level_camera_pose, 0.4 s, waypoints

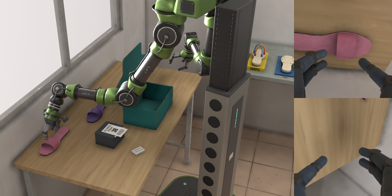R 187 1155 2350, -60 75 28, -74 -66 17, 60, tips 0 -39 145, 12 38 146, -12 38 146. L -494 1167 1605, -20 98 6, -33 0 -95, 59, tips 0 39 145, 12 -38 146, -12 -38 146. Base. Camera 1255, 0 51 86, 100 0 0
R547789837440575528426434517060t500500500i500500500m500500500 L377792651480598506467500405059t500500500i500500500m500500500 B500500500

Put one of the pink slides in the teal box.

L374806651480598506467500405060i500499500m500499500
